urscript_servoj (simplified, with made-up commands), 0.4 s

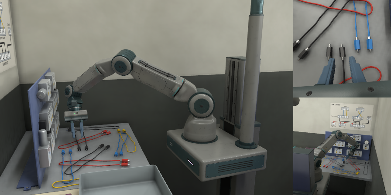R joints 25 57 -20 70 39 79 -146, 579 -272 67, 0 48 -88, 100 2 1, 28. Torso joints 521. Base. Camera 648 1034 555, -30 -92 -23, -95 31 -1
servoj([0.4393, 0.9999, -0.3520, 1.2146, 0.6863, 1.3845, -2.5542])
rq_move(190)
set_torso([0.521])
set_base([0.000, 0.000, 0.0000])

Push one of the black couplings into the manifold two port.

servoj([0.3992, 1.0365, -0.3546, 1.2837, 0.7319, 1.2938, -2.5898])
set_base([0.000, 0.000, 0.0007])
